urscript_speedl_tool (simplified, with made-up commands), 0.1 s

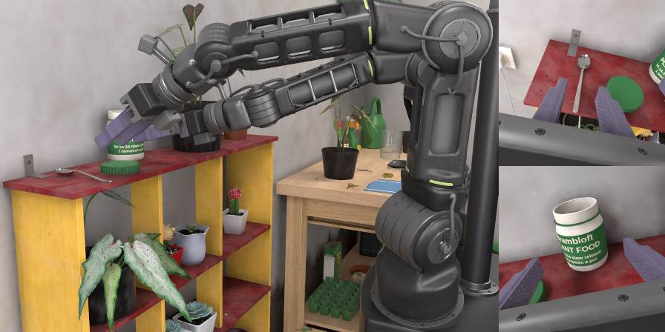R -205 135 1067, -88 26 39, 40 0 92, 110. L -239 119 858, -73 57 37, 45 0 89, 40. Camera 485, 0 19 98, 100 -1 0

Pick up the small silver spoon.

right: speedl(in_tool([0.009, 0.007, 0.061, -0.04, 0.00, 0.01]), a=5)
right: rq_move(0)
left: speedl(in_tool([-0.005, 0.006, 0.070, 0.00, 0.00, 0.00]), a=5)
left: rq_move(181)
